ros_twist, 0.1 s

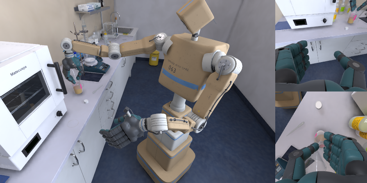R 616 -579 148, 0 -1 -100, 100 -6 0, 15, tips 0 -21 179, 43 20 183, 14 20 183, -14 20 183, -43 20 183. L 619 15 120, 50 -71 -50, -82 -57 0, 92, tips 0 61 180, 43 -57 184, 14 -57 184, -14 -57 184, -43 -57 184. Camera 846 474 726, -52 -63 -58, -79 62 4

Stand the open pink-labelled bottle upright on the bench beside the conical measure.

right_twist: {linear: {x: 0.006, y: 0.001, z: 0.000}, angular: {x: 0.00, y: 0.00, z: 0.00}}
right_gripper: {position: 0.000}
right_thumb: {thumb_x: 0.000, thumb_y: 0.000, thumb_z: 0.000}
right_index: {index_x: 0.000, index_y: 0.000, index_z: 0.000}
right_middle: {middle_x: 0.000, middle_y: 0.000, middle_z: 0.000}
right_ring: {ring_x: 0.000, ring_y: 0.000, ring_z: 0.000}
right_little: {little_x: 0.000, little_y: 0.000, little_z: 0.000}
left_twist: {linear: {x: 0.001, y: 0.009, z: 0.003}, angular: {x: 0.00, y: 0.00, z: 0.00}}
left_gripper: {position: 0.092}
left_thumb: {thumb_x: 0.000, thumb_y: 0.000, thumb_z: 0.000}
left_index: {index_x: 0.000, index_y: 0.000, index_z: 0.000}
left_middle: {middle_x: 0.000, middle_y: 0.000, middle_z: 0.000}
left_ring: {ring_x: 0.000, ring_y: 0.000, ring_z: 0.000}
left_little: {little_x: 0.000, little_y: 0.000, little_z: 0.000}
